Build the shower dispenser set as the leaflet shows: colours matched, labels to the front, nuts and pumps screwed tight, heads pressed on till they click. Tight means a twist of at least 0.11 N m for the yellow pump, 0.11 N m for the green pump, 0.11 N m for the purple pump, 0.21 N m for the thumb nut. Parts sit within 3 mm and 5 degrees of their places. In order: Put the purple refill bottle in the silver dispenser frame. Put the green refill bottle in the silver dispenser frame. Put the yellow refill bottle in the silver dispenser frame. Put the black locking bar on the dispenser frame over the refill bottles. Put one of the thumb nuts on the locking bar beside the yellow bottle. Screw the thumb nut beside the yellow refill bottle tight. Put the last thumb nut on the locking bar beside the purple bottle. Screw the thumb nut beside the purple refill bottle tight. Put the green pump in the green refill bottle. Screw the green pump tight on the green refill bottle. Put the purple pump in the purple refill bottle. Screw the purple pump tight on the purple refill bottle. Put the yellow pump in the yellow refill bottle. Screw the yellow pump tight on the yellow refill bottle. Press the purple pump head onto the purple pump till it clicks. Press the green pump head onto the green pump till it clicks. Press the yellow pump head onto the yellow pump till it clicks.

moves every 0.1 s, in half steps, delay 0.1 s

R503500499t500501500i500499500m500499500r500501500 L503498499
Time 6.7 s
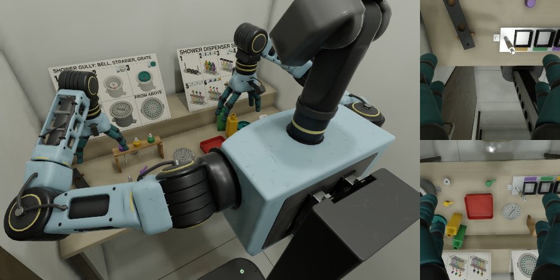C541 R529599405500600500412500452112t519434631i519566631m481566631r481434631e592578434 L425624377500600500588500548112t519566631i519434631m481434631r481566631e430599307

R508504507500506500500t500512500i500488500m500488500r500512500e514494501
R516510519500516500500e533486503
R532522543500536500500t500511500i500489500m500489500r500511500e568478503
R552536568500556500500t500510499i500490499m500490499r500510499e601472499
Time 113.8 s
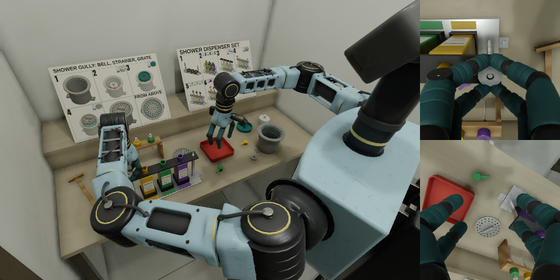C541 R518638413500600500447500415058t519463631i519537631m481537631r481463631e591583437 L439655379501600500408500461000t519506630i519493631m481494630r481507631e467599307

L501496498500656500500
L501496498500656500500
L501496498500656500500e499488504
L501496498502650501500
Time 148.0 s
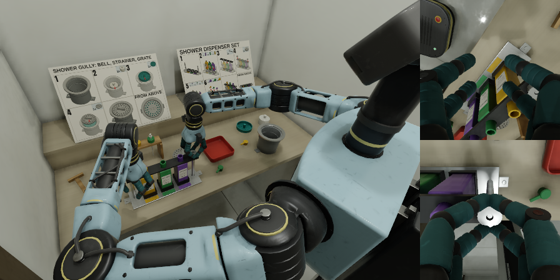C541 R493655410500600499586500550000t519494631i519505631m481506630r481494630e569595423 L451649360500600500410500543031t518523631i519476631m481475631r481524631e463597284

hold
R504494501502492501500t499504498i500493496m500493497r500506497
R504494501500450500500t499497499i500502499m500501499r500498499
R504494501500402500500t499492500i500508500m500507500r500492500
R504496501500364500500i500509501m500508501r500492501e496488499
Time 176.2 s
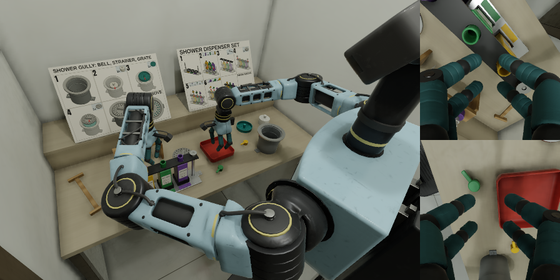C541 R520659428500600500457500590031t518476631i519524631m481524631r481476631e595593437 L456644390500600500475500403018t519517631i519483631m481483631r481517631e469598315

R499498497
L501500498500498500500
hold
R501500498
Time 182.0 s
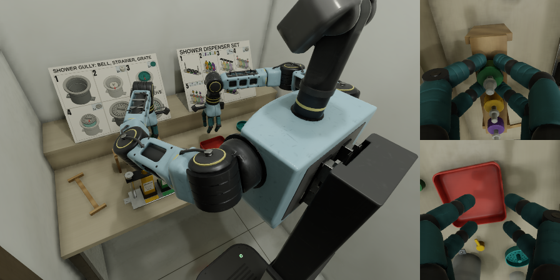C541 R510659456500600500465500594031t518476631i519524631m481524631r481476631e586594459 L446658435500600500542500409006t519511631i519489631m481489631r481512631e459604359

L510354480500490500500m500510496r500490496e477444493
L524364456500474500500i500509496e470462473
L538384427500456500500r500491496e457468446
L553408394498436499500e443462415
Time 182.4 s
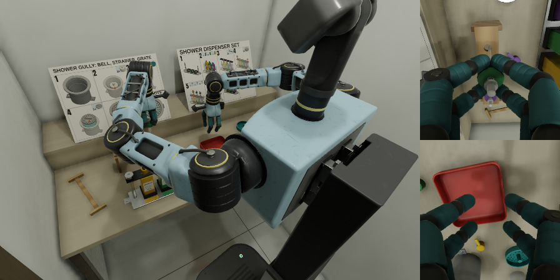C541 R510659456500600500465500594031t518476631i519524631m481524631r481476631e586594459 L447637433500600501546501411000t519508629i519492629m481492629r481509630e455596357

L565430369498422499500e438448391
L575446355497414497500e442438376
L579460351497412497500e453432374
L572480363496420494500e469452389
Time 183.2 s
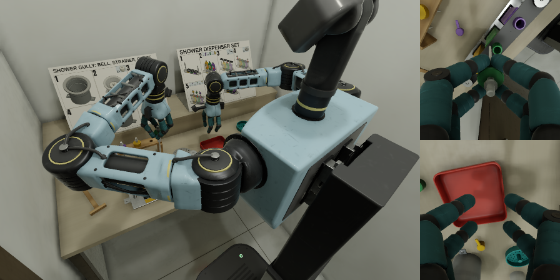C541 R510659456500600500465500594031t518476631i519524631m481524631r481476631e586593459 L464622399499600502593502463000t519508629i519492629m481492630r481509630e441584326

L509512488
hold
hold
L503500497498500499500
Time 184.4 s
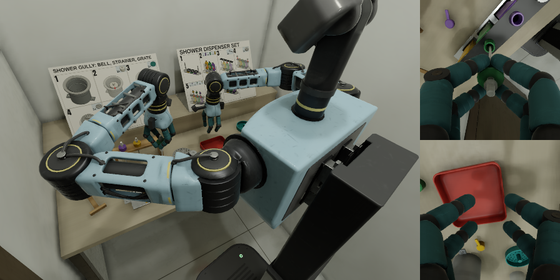C541 R510659456500600500465500594031t518476631i519524631m481524631r481476631e586593459 L466630394500600499596500472000t519508629i519492629m481492630r481509630e441587323

L501590498
L501584496
L501566496
L501548496
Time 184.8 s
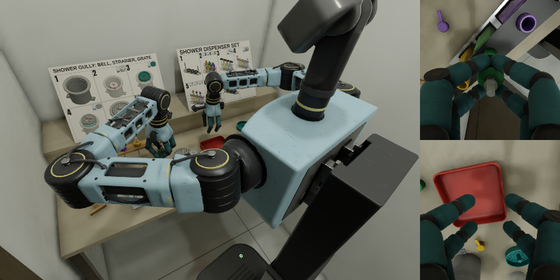C541 R510659456500600500465500594031t518476631i519524631m481524631r481476631e586593459 L466644394500600499596500472000t519508629i519492629m481492630r481509630e441592322

L501532498
L503522499
L503518499
L503516499
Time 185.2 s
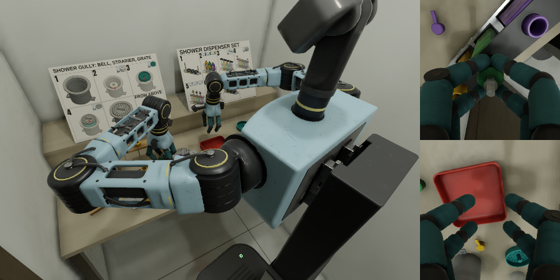C541 R510659456500600500465500594031t518476631i519524631m481524631r481476631e586593459 L466650394500600499596500472000t519508629i519492629m481492630r481509630e442594322

Lt499495499i501508497m501508497r501490496e499498502
L503506499
hold
Lt499495498i501509496m501509496r501491496
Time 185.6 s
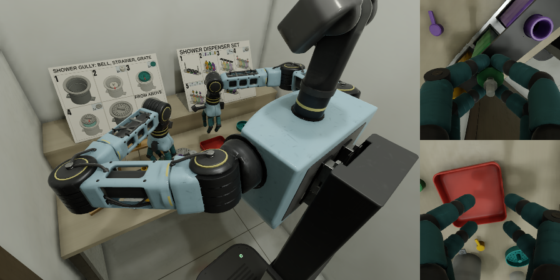C541 R510659456500600500465500594031t518476631i519524631m481524631r481476631e586593459 L466652394500600499596500472000t519508630i519492630m481492630r481509630e442594322

hold
hold
L501502498500546500500
L501502498500592500500
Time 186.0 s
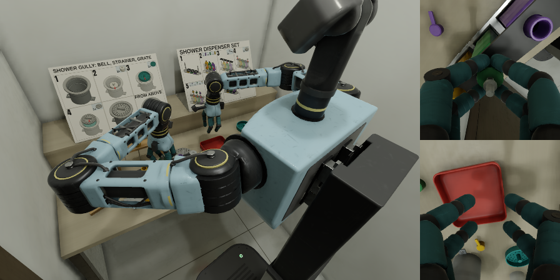C541 R510659456500600500465500594031t518476631i519524631m481524631r481476631e586594459 L466652394500600500596500471000t519508630i519492630m481492630r481508630e442594322

L501502498500632500500
L503502499500648500500e499490504
L503502499500654500500
L503502499500656500500
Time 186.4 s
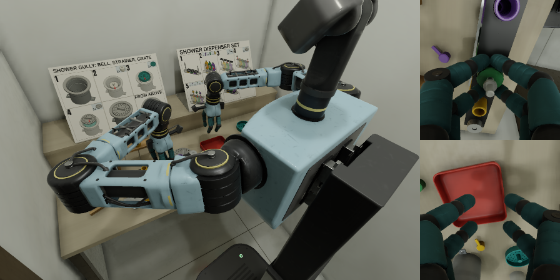C541 R510659456500600500465500594031t518476631i519524631m481524631r481476631e586593459 L466652394500600500559500419000t519508630i519492630m481492630r481508630e441594322

L501502498500658500500
L501502498500658500500
L501502498500658500500e499490504
L501502498500658500500
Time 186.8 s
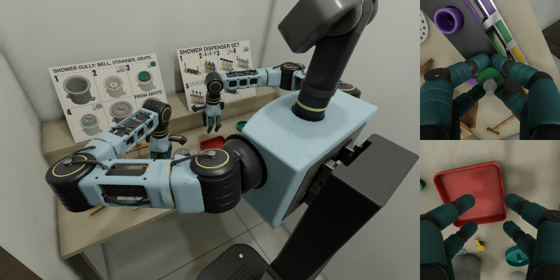C541 R510659456500600500465500594031t518476631i519524631m481524631r481476631e586593459 L466653394500600500491500400000t519508630i519492630m481492630r481508630e441592322

L501502498500658500500
L503502499500658500500
L503502499499658502500
L503502499499658502500e499488508
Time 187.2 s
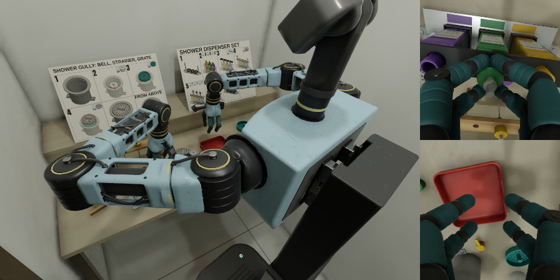C541 R510659456500600500465500594031t518476631i519524631m481524631r481476631e586594459 L466653394500600501420501440000t519508630i519492630m481492630r481508630e441591322

L501502498499658502500
L501502498500658500500
L501502498500658500500i501509496m501509496r501490495
L503502499500658500500
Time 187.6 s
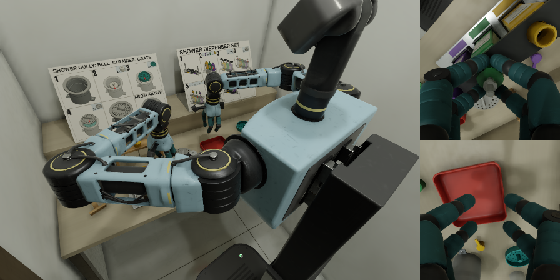C541 R510659456500600500465500594031t518476631i519524631m481524631r481476631e586594459 L466653394500600500402500519000t519508630i519492630m481492630r481508630e441590322

L503502499500658500500
L503502499500660500500e500492506
L501502498500660500500
L501502498500652500500
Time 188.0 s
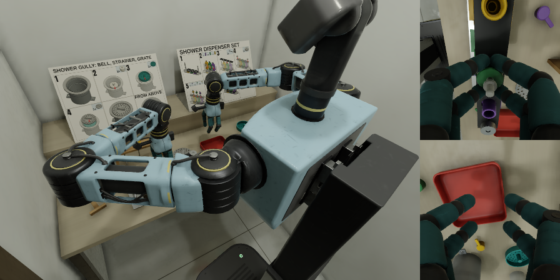C541 R510659456500600500465500594031t518476631i519524631m481524631r481476631e586594459 L466653394500600500458500591000t519508630i519492630m481492630r481508629e441589322

L503500499500612500500
hold
L503500499502530501500i501509496m501509496r501491496
hold
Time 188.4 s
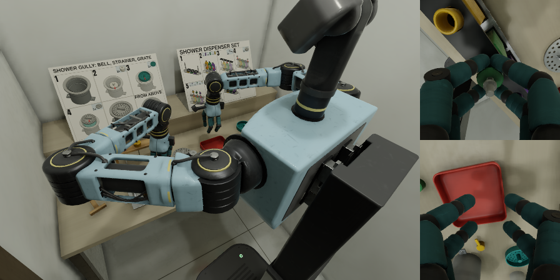C541 R510659456500600500465500594031t518476631i519524631m481524631r481476631e586594459 L466653394500600500513500599000t519508630i519492630m481492630r481508629e441588323

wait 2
L501500498t499497499i501507497m501507498r501493497
Lt500499499i500502499m500502499r500498499
Lt500501500i500499500m500499500r500501500
L501502498500492500500t500503500i500497500m500497500r500503500
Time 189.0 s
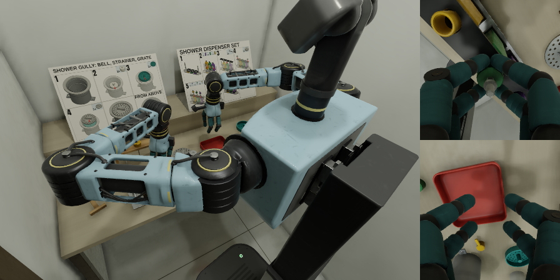C541 R510659456500600500465500594031t518476631i519524631m481524631r481476631e586593459 L466653394500600500516500599000t519508630i519492630m481492630r481509630e441588322

L503502499500450500500t500505500i500495500m500495500r500504500
L503502499500402500500t500504500e500500504
L503500499500364500500r500503500
L501500498500346500500i500498500r500502500
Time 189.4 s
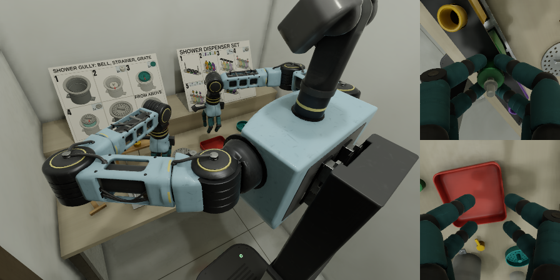C541 R510659456500600500465500594031t518476631i519524631m481524631r481476631e586594459 L466653394500600500497500600008t519513630i519488630m481488630r481512630e441588322

L501498498500338500500r500501500
L501498498500336500500
L503498499500334500500r500499500e501508503
L503500499500334500500t500501500
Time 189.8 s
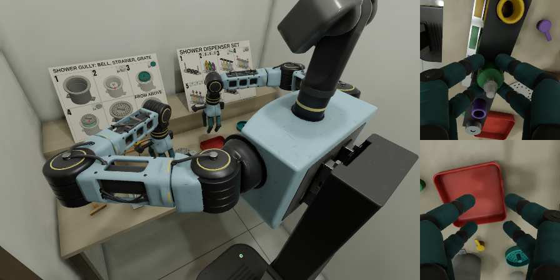C541 R510659456500600500465500594031t518476631i519524631m481524631r481476631e586593459 L466653394500600500424500565011t519513630i519486630m481486630r481514630e441589322

L503500499500334500500
L503500499500334500500
L501500498500332500500e501506503
L501500498500332500500r500501500
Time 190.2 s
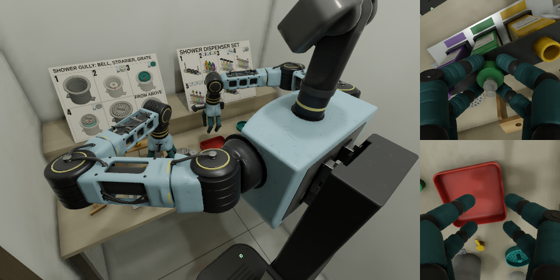C541 R510659456500600500465500594031t518476631i519524631m481524631r481476631e586593459 L466653394500600500402500482012t519514630i519486630m481486630r481513630e441591322

L501500498500334500500m500499500
L503498499500334500500
L503498499500334500500e501506503
L503498499500334500500
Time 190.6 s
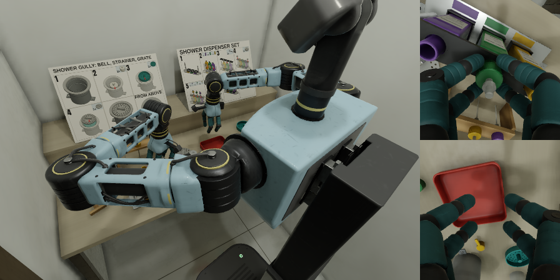C541 R510659456500600500465500594031t518476631i519524631m481524631r481476631e586593459 L466653394500600500443500418012t519514630i519486630m481486630r481514630e441592322

L501500498500334500500t500501501i500499501r500501501
L501500498502334501500t500502501i500498501m500499501r500502501
L501500498502334501500
L503500499502334501500e502508501
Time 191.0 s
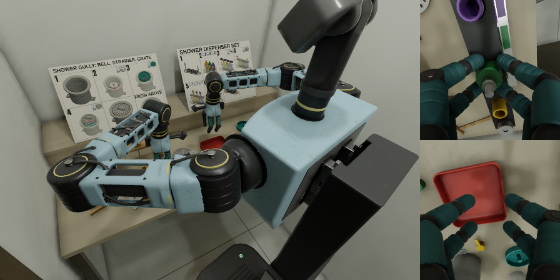C541 R510659456500600500465500594031t518476631i519524631m481524631r481476631e586593459 L466653394500600500538500407014t519515631i519485630m481485630r481515630e441593322

L503498499500332500500m500499500
L503498499500332500500
L503500499500334500500
L503500499500334500500i500499500e502510501
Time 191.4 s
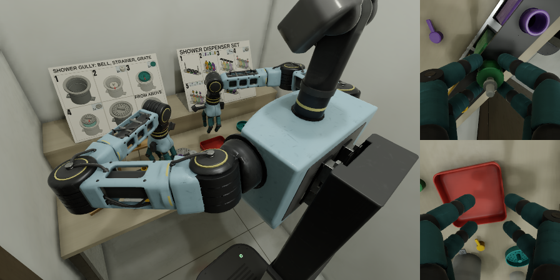C541 R510659456500600500465500594031t518476631i519524631m481524631r481476631e586593459 L466653394500600500596500471016t519516631i519484631m481484631r481516631e442595322

L503500499499334502500
L503500499499342502500
L503498499499382502500
hold
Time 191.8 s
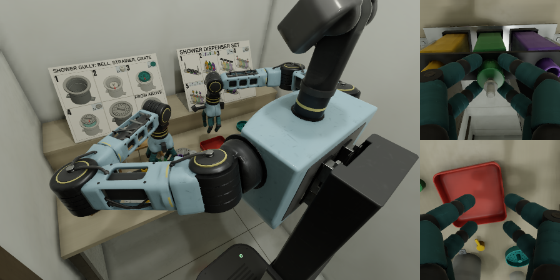C541 R510659456500600500465500594031t518476631i519524631m481524631r481476631e586593459 L466654394500600500583500555016t519516631i519484631m481484631r481516631e442597321

hold
hold
hold
hold
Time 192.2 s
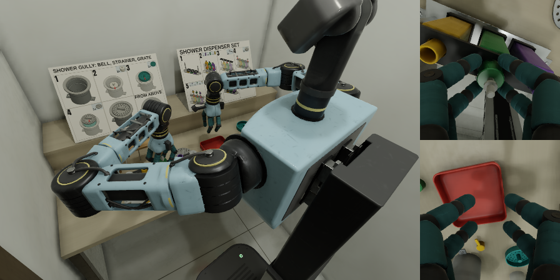C541 R510659456500600500465500594031t518476631i519524631m481524631r481476631e586593459 L466653394500600500563500577016t519516631i519483631m481484631r481516631e442597322

Lt500495500i500504500m500504500r500496500
L503496499
Li500504500m500504500
Lt500497500i500504500m500504500r500496500
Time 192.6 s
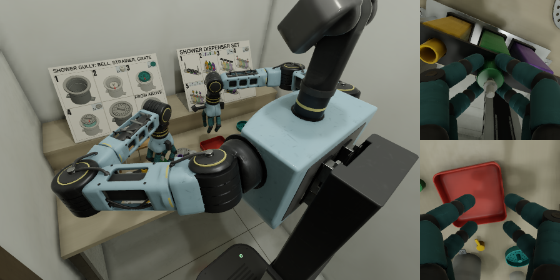C541 R510659456500600500465500594031t518476631i519524631m481524631r481476631e586593459 L466653394500600500563500577010t519512631i519486631m481487631r481513631e442597322

Li500502500m500502500r500499500
L501498498500508500500t500495499i500507498m500507498r500494498
L501500498500548500500t500493496i500511495m500511495r500489495
L501500498500596500500t499492497i500512495m500512495r500488495e497490501
L503500499501634498500t499492497i500511495m500511495r500488495
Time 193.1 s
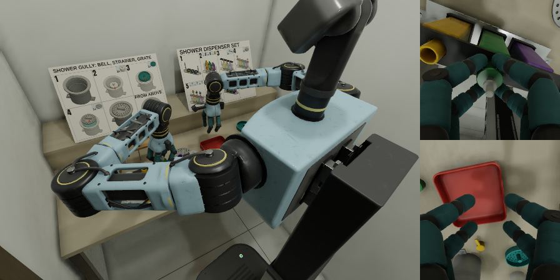C541 R510659456500600500465500594031t518476631i519524631m481524631r481476631e586593459 L466653394500600500568500574002t519509630i519490630m481490630r481510630e442597322

L503498499501654498500r500489496
L503498499501662498500
L501498498500666500500e497486503
L501500498500668500500
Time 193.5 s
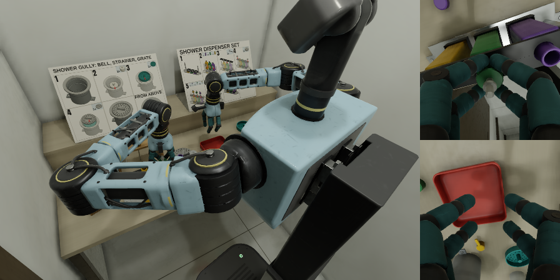C541 R510659456500600500465500594031t518476631i519524631m481524631r481476631e586593459 L466653394500600500600500508000t519507630i519491630m481492630r481508630e442596322

L501500498500668500500
L503500499500666500500
L503498499501666498500e499488504
L503498499501666498500
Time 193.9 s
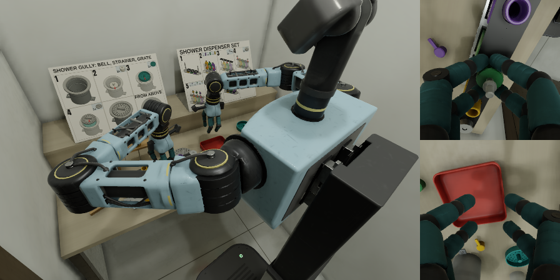C541 R510659456500600500465500594031t518476631i519524631m481524631r481476631e586594459 L466653394500600500569500428000t519507630i519491630m481492630r481508630e441594322

L501498498500666500500
L501500498500668500500
L503500499500668500500
L503500499500668500500e498486506
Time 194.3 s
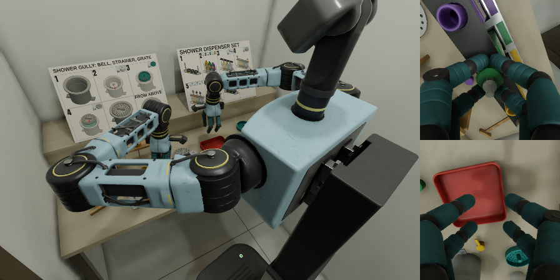C541 R510659456500600500465500594031t518476631i519524631m481524631r481476631e586593459 L466653394500600500488500401000t519507630i519491630m481492630r481508630e441593322

L503500499500666500500
L503498499500666500500
L503498499500666500500
L503498499500666500500
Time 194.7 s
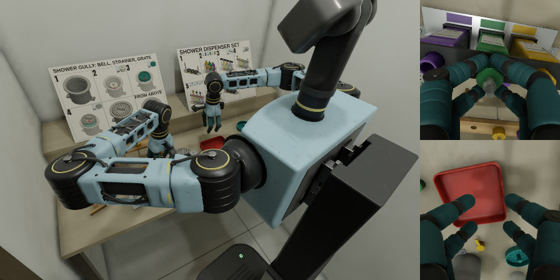C541 R510659456500600500465500594031t518476631i519524631m481524631r481476631e586594459 L466654394500600500421500438000t519507630i519491630m481492630r481508630e441591322

L501500498500668500500
L501500498500668500500e500490506
L501500498500668500500
L503498499500666500500
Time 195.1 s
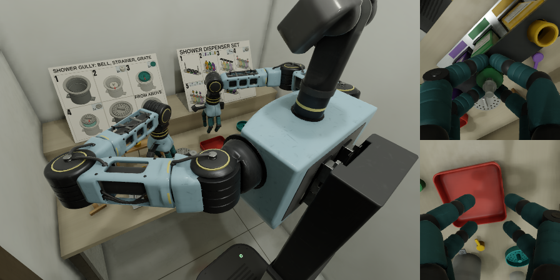C541 R510659456500600500465500594031t518476631i519524631m481524631r481476631e586594459 L466654394500600500405500533000t519507630i519491630m481492630r481508630e441590322

L503498499500666500500
L503498499500666500500e499490504
L503498499502658501500
L501498498502618501500
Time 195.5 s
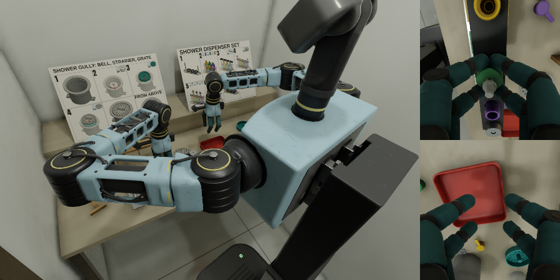C541 R510659456500600500465500594031t518476631i519524631m481524631r481476631e586593459 L466654394500600500465500594000t519507630i519491630m481492630r481508630e441589323

L503500499500570500500
hold
L503498499
hold
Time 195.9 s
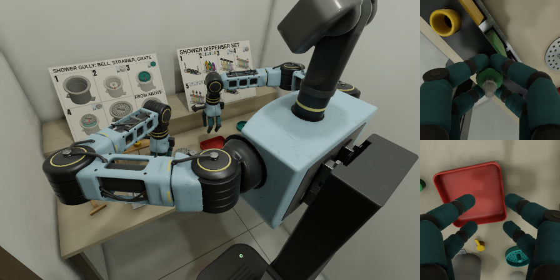C541 R510659456500600500465500594031t518476631i519524631m481524631r481476631e586594459 L466654394500600500514500599000t519507630i519491630m481492630r481508630e441588323

hold
Lt500495498
L501496498502492501500t500498498i500506497m500505497r500494497
L501496498502454501500t500505500i500498500m500498500r500502500
L501496498500410500500t499509501i500493501m500492501r500508501
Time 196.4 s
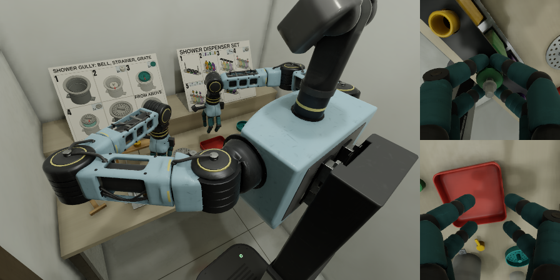C541 R510659456500600500465500594031t518476631i519524631m481524631r481476631e586594459 L466654394500600500516500599000t519507630i519491630m481492630r481508630e441588323

L503498499500376500500t499509501i500492501m500492501r500508501
L503498499500358500500t499507501i500492501m500492501r500508501e501506503
L503500499499350502500t500503501i500496501m500497501
L501500498499348502500t501500500i500499500r500501500
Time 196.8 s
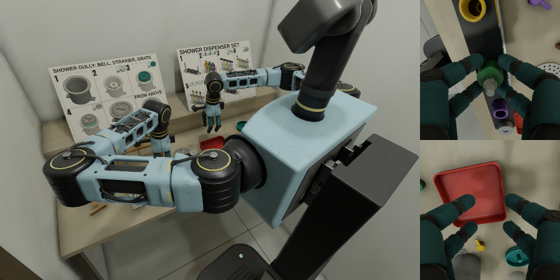C541 R510659456500600500465500594031t518476631i519524631m481524631r481476631e586593459 L466653394500600500463500593017t518517631i519484631m481484631r481516631e441589322

L501500498500346500500t500499500e501506503
L503500499500346500500i500501500
L503498499500346500500
L503498499500346500500e500502504
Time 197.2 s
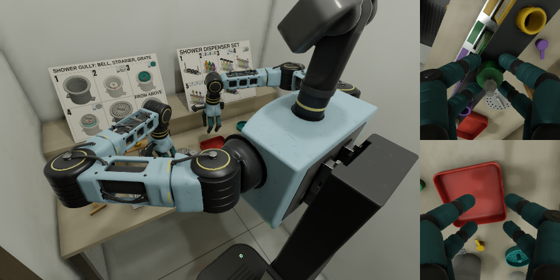C541 R510659456500600500465500594031t518476631i519524631m481524631r481476631e586593459 L466654394500600500407500537018t519517631i519483631m481483631r481517631e441590322

L503500499500346500500
L501500498500346500500
L501500498500346500500
L501500498500346500500
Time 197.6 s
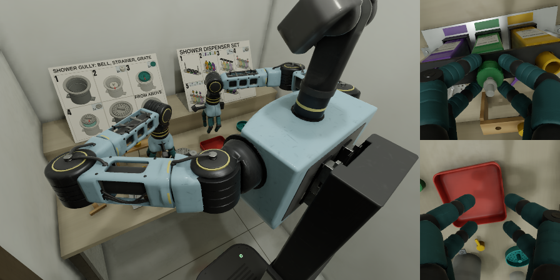C541 R510659456500600500465500594031t518476631i519524631m481524631r481476631e586594459 L466654394500600500410500457017t518517631i519483631m481483631r481517631e441591322

L503500499500346500500
L503500499500348500500e501504503
L503498499502348501500
L503498499502354501500
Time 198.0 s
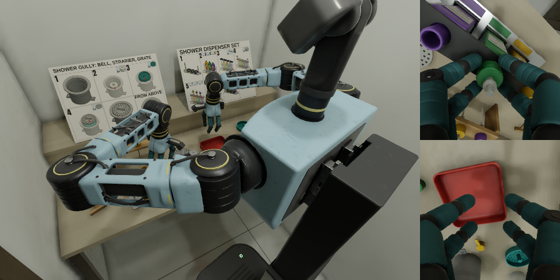C541 R510659456500600500465500594031t518476631i519524631m481524631r481476631e586594459 L466654394500600499470500405017t518517631i519483631m481483631r481517631e441593322

L503498499502392501500
L501500498500436500500
hold
hold
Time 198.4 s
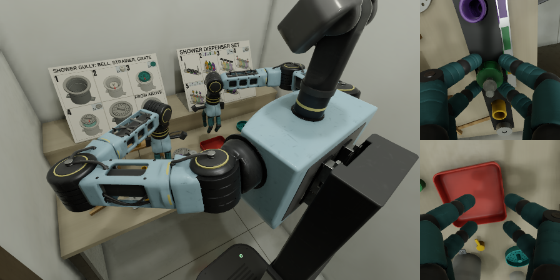C541 R510659456500600500465500594031t518476631i519524631m481524631r481476631e586593459 L466654394500600500530500404017t518517631i519483631m481483631r481517631e441593322

hold
L503498499
hold
Lt500495500i500505500m500506500r500495500
hold
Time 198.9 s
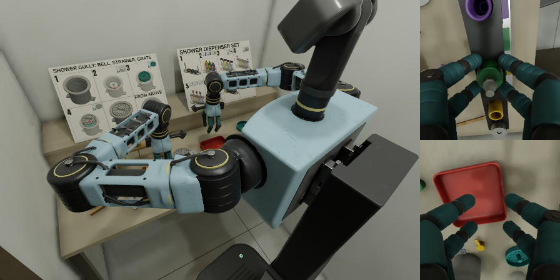C541 R510659456500600500465500594031t518476631i519524631m481524631r481476631e586593459 L466654394500600500537500407017t518517631i519483631m481483631r481517631e441593322

Lt500495500i500505500m500506500r500495500
Lm500502500
Lt500496498i500506498m500506497r500494498
Lt500493497i500510496m500511495r500490496
